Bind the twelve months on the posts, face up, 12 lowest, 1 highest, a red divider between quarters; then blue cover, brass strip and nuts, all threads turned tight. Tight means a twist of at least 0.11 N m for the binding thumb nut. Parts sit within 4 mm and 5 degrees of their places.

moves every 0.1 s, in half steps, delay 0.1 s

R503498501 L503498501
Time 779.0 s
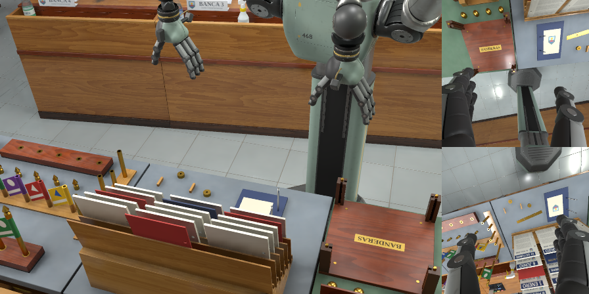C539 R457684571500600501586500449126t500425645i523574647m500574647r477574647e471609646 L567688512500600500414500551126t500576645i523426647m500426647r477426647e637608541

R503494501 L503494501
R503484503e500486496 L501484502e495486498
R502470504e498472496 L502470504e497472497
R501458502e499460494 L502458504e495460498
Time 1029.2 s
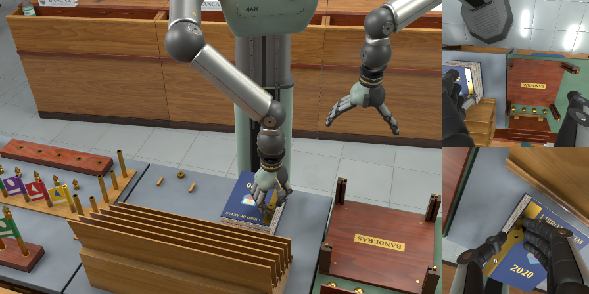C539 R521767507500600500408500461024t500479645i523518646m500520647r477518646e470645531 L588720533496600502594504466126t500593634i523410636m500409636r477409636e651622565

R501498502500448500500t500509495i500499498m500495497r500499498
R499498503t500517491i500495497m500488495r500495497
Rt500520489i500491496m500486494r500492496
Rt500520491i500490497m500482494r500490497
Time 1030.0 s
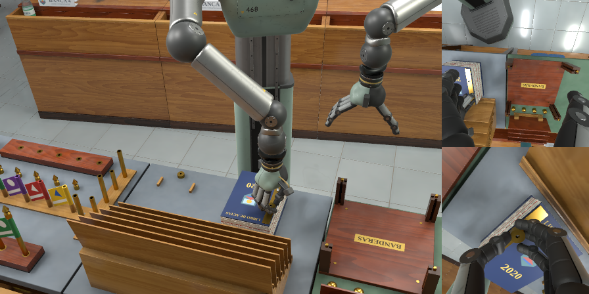C539 R522768507500600500409500458019t500484643i523508643m500521647r477508642e471645531 L589720533496600502594504466126t500593634i523410636m500409636r477409636e651622565

R495494498501618497500i500497499m500480493r500497499
R494494501499616498500t500519492m500479493r500497500
R494496501500616500500i500497500m500478493
R494496502500616500500i500498500r500498500
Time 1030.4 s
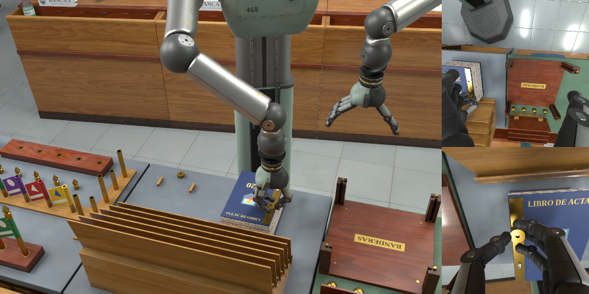C539 R521768507500600500410500543019t500485643i523505642m500521647r477505642e466653532 L589720533496600502594504466126t500593634i523410636m500409636r477409635e651622565

R493496503499616498500t500520491i500498500m500477492r500498500
R493496505499616498500
R493496505501614497500t500519491
R494496507501616497500t500517492i500501500m500478492r500501500
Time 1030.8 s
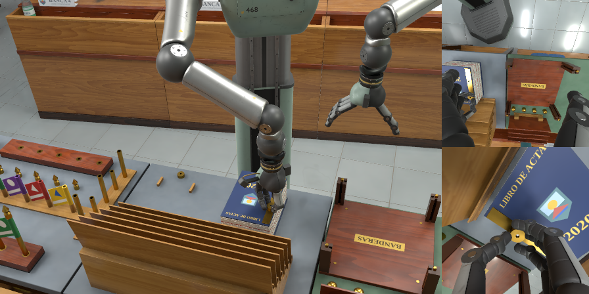C539 R521768506500600500474500596019t500485644i523503642m500521647r477503642e462660534 L588720533496600502594504466126t500593634i523410636m500409636r477409636e651622565

R496496506502618499500t500516493i500502501m500479493r500502501
R497496508502616499500t500515494
R499494507500606500500t500514494m500480493e499516507
R499496507500586500500t500514494e502496499
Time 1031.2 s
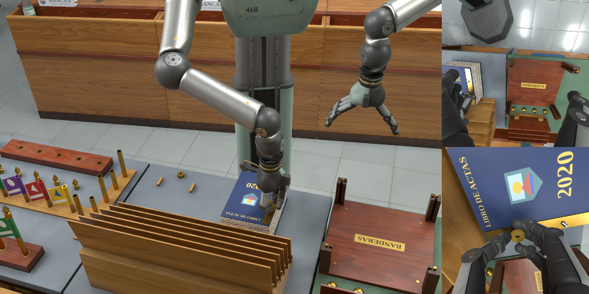C539 R520768507500600501556500583019t500484644i523505643m500521648r477505643e460667537 L588720533496600502594504466126t500593634i523410636m500409636r477409635e651622565

R501496506499566498500
R501496506499556498500t500514495i500501501m500481494
R501496506500554500500t500513495r500501501e504494498
R500496504502556499500i500501501
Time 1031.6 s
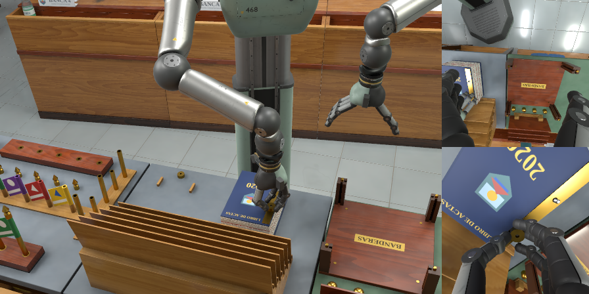C539 R519768507500600500589500546019t500484644i523505643m500521648r477505643e459668537 L588720533496600502594504466126t500593634i523410636m500409636r477409636e651622565

R502496504501550497500t500511496r500502501
R502498504499536498500t500511496i500502501m500485495
R502498504500524500500t500510496r500502500e506498499
R500498504500520500500t500509497r500502501
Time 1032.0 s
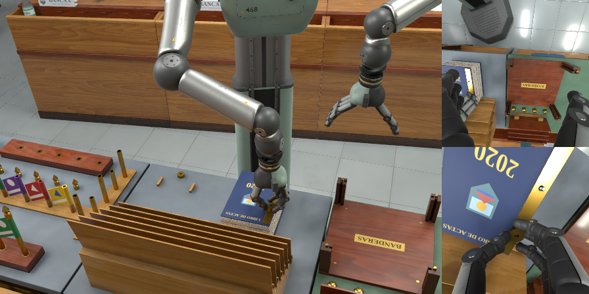C539 R519767507500600500599500514019t500484645i523507644m500520648r477507644e459668537 L588720533496600502594504466126t500593634i523410636m500409636r477409635e651622565

R500498504500520500500t500508497i500502501e506494498
R500498504500520500500i500502500
R499498503500492500500i500501500r500501500
hold
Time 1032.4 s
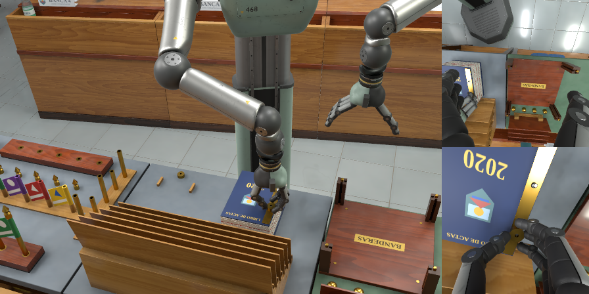C539 R520767507500600500600500504020t500483645i523509645m500520648r477508645e460667537 L588720533496600502594504466126t500593634i523410636m500409636r477409636e651622565

hold
hold
hold
R498498501500486500500t500505499m500492498
R499498503500468500500t500499500m500499500
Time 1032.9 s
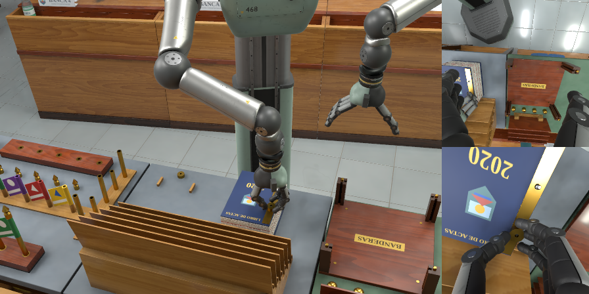C539 R520767507500600500599500515020t500483645i523509645m500520648r477509645e460667536 L588720533496600502594504466126t500593634i523410636m500409636r477409636e651622565

R499498503498448501500i500501500m500501500
R497498503498438501500r500501500
R496494502500456500500t500499500i500502500m500501500r500502500
R498482501500482500500i500502500m500501500r500503500
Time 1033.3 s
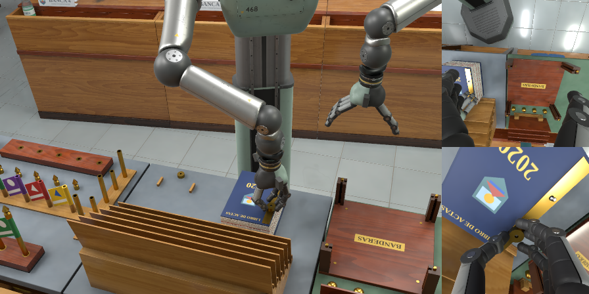C539 R520767507500600500588500547023t500481645i523509645m500522648r477509645e460665536 L588720533496600502594504466126t500593634i523410636m500409636r477409635e651622565

R498456501500494500500t500495499i500506500m500505499r500506500
R495436504t500492499i500512501m500506498r500512501e491454489
R489452511500494500500t500491500i500514502m500507499r500514502e485456491
R479482522500486500500i500512501m500503499
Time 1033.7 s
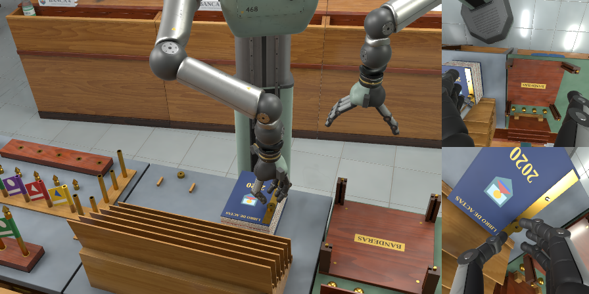C539 R519757507500600500585500552032t500477645i523517645m500526647r477517645e458659534 L588720533496600502594504466126t500593634i523410636m500409636r477409636e651622565

R455498541501470502500t500496500i500507501m500500499r500507501
R431500562501450502500m500499500
R412500579500438500500m500499500
R405500588500432500500i500501500
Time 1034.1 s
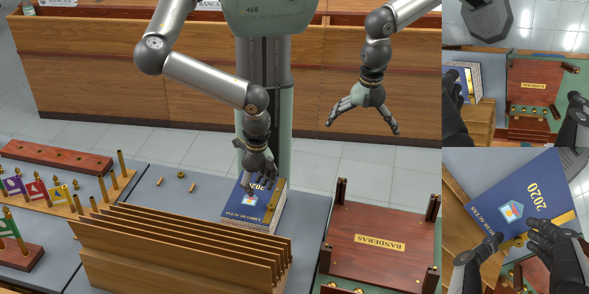C539 R509757517499600500567500574039t500472645i523526646m500528646r477526646e448655535 L589720533496600502594504466126t500593634i523410636m500409636r477409636e651622565

R404500591500430500500r500501500
R406500590501428502500
R407500588501428502500
R405500588501428502500
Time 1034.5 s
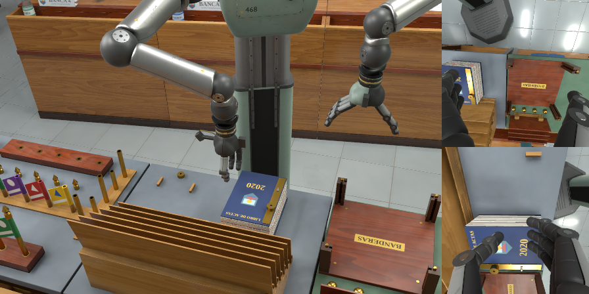C539 R488757537500600499520501598039t500471645i523527646m500527647r477527646e426652544 L588720533496600502594504466126t500593634i523410636m500409636r477409635e651622565

R408502589500430500500
R408506589500428500500
R408522589500428500500
R409544587501430502500
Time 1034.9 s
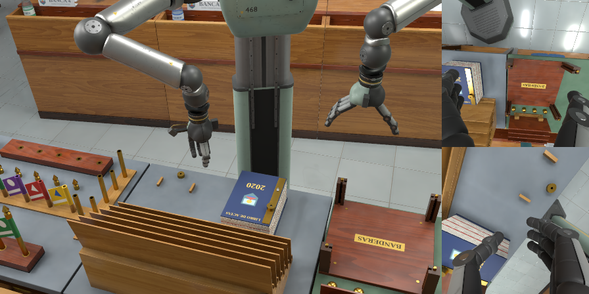C539 R468758556500600499467501595039t500471645i523527646m500527647r477527646e406651560 L588720533496600502594504466126t500593634i523410636m500409636r477409636e651622565

R418572578501436502500
R429592567500442500500
R446600551500456500500e474534561
R464592533498470501500e494540533
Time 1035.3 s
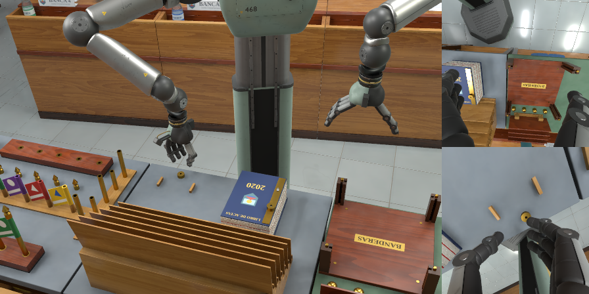C539 R451775573500600500430500571039t500471645i523527646m500527647r477527646e393654580 L588720533496600502594504466126t500593634i523410636m500409636r477409636e651622565

R484566518497484499500
R498534505
R503512501
R503502501500500500500
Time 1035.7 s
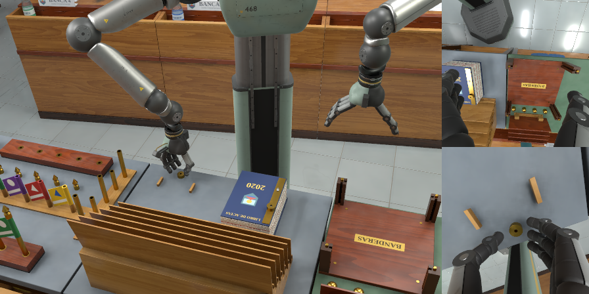C539 R447787576500600499423500564039t500471645i523527646m500527647r477527646e393661584 L588720533497600502594504466126t500593634i523410636m500409636r477409636e650622565

hold
hold
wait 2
R503498501
hold
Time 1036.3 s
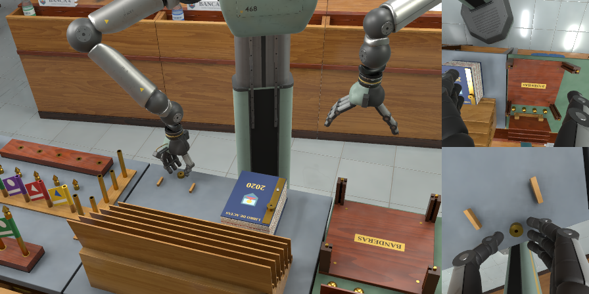C539 R447787576500600500423500563039t500471645i523527646m500527647r477527646e393661584 L588720533497600502594504466126t500593634i523410636m500409636r477409636e650622565

R503498501
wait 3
R501500502
R499502503
R497504503
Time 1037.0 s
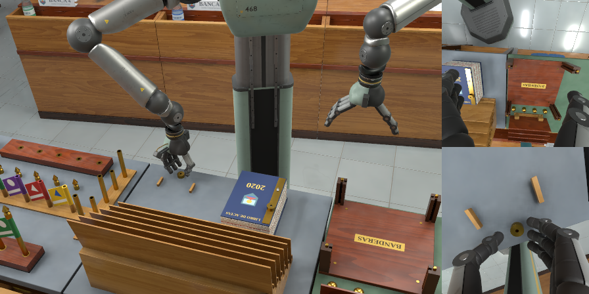C539 R448787575500600500423500563039t500471645i523527646m500527647r477527646e393661584 L588720533497600502594504466126t500593634i523410636m500409636r477409635e650622565

R498506505
R500508504
R501510502
R500510500
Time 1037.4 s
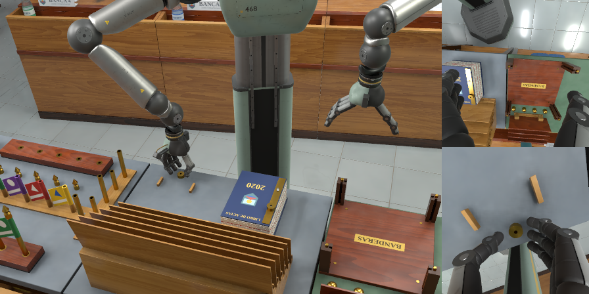C539 R447789576500600500423500563039t500471645i523527646m500527647r477527646e393662584 L588720533497600502594504466126t500593634i523410636m500409636r477409635e650622565

R500510500
R501510502
R501510502
R501508502
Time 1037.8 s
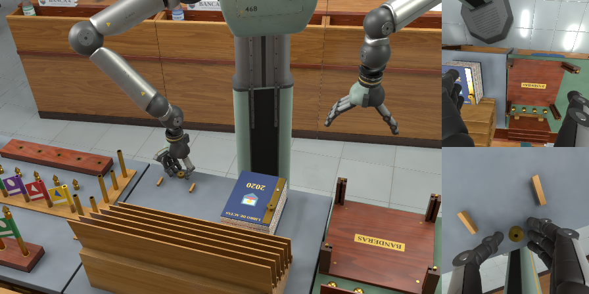C539 R447791576500600500423500563039t500471645i523527646m500527647r477527646e394663583 L588720533497600502594504466126t500593634i523410636m500409636r477409636e650622565

R501498502
hold
hold
hold
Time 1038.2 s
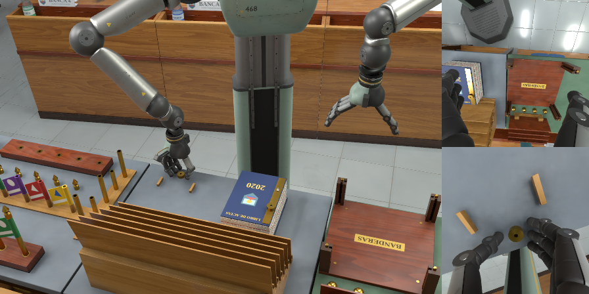C539 R447791576500600500423500563038t500471645i523527646m500527646r477527646e394664583 L588720533497600502594504466126t500593634i523410636m500409636r477409635e650622565

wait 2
Rt500503500i500498500m500498500r500498500
Rt500506500i500495500m500494500r500494500
Rt500509500i500491500m500491500r500491500
Ri500493500
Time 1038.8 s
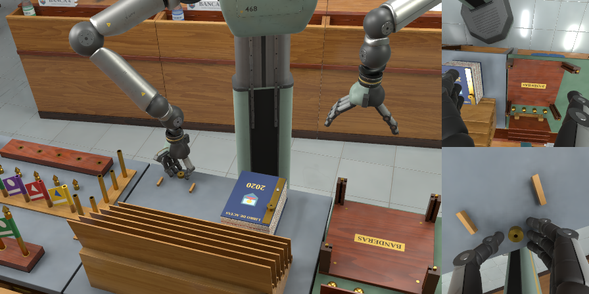C539 R447791576500600500423500563035t500473645i523525646m500525646r477525646e394664583 L588720533497600502594504466126t500593634i523410636m500409636r477409635e650622565

Rt500506499i500498500m500498500r500498500
Rt500514495i500494498m500493498r500494498
Rt500522490i500489496m500488496r500490496
Rt500523489i500488496m500485495r500488496
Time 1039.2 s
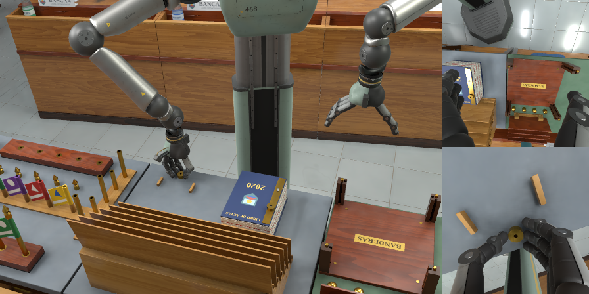C539 R447791576500600500423500563021t500482644i523517645m500521647r477517646e394664583 L588720533497600502594504466126t500593634i523410636m500409636r477409636e650622565

R501496502t500520491i500490497m500482494r500490497
R499488503t500516493m500478493
R501470502t500513495m500474491
R503438501t500511496i500499500r500499500
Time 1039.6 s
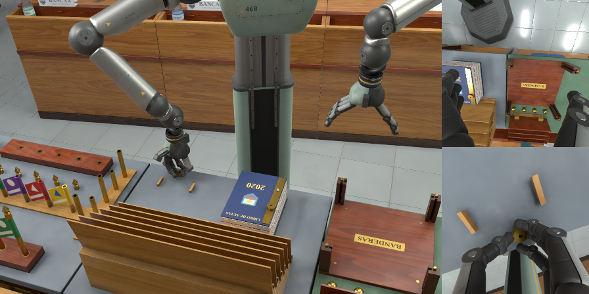C539 R447790576500600500423500563019t500489641i523507642m500525648r477507642e394663583 L588720533497600502594504466126t500593634i523410636m500409636r477409635e650622565

R509410496500494500500t500509497i500501501m500478493r500501501
R530394483501480502500t500508498i500502502m500481495
R556398468501464502500t500506498i500503502m500482495r500503502
R582416448501446502500t500506498m500483495e547492402
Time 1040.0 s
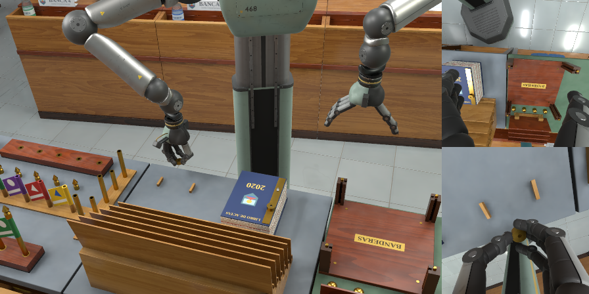C539 R451770573500600500417500556019t500487643i523507643m500524648r477507643e391655583 L588720533497600502594504466126t500593634i523410636m500409636r477409635e650622565

R601442435501434502500t500504499i500503502m500485496r500503502e577500369
R608470432499430503500t500503499i500503501m500486496r500503501e601504364
R611490433499430503500t500502500i500504501m500487496r500504501
R610498436501432502500t500501500m500489497r500504501
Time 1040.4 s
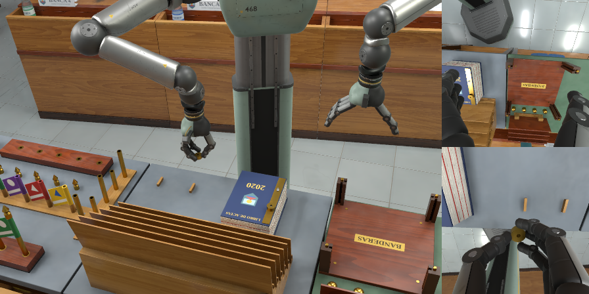C539 R470760561500600500402500518020t500485644i523510645m500523648r477509645e405655563 L588720533497600502594504466126t500593634i523410636m500409636r477409635e650622565

R610498436500432500500i500503501m500490497
R607496435500432500500
R607498435500432500500
R608498432498430501500
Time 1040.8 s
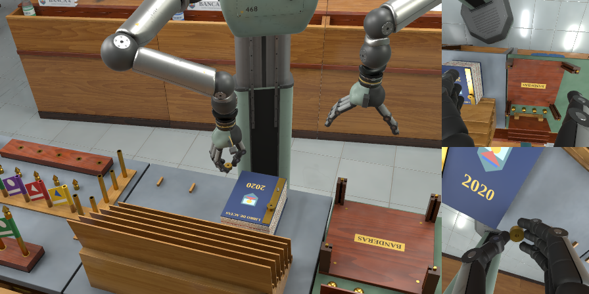C539 R497760544500600501408500461021t500482645i523513646m500521648r477513645e435656540 L588720533497600502594504466126t500593634i523410636m500409636r477409635e650622565

R606498433498432501500
R599498441500438500500
R580500453500448500500
R550502470499466498500
